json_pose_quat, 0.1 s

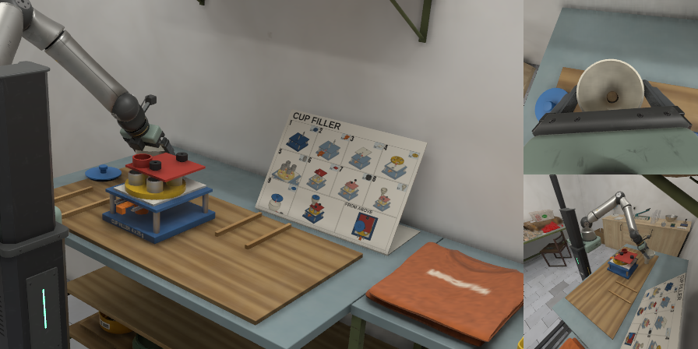R 170 -616 917, 17 -63 -76, -96 -27 0, 110. Base. Camera -1266 688 1590, 58 -73 -35, -77 -64 5
{"arm": {"position": [0.170, -0.616, 0.917], "rotation": [0.212, 0.746, -0.568, 0.277], "gripper": 0.110}, "base": [0.000, 0.000, 0.000]}

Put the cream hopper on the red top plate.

{"arm": {"position": [0.170, -0.616, 0.918], "gripper": 0.070}}
